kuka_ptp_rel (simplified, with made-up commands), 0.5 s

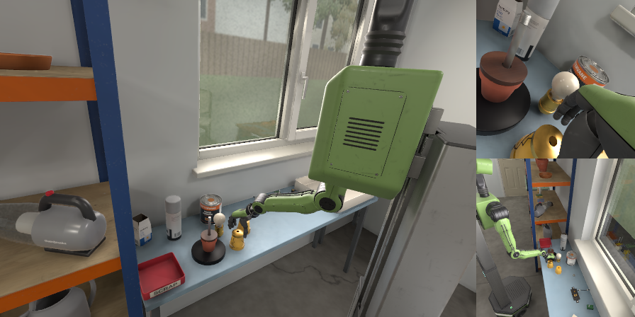R joints -2 12 70 -31 19, 443 -277 87, 1 0 -100, 97 -26 1, 74, tips 15 2 124, 22 91 126, 4 91 126, -13 91 122. Torso joints 937. Base. Camera 55 555 812, 42 -83 -36, -88 -47 7

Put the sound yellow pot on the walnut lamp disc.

PTP_REL {A1 4.15, A2 5.62, A3 -5.91, A4 -1.03, A5 9.58}
GRIP(76.1)
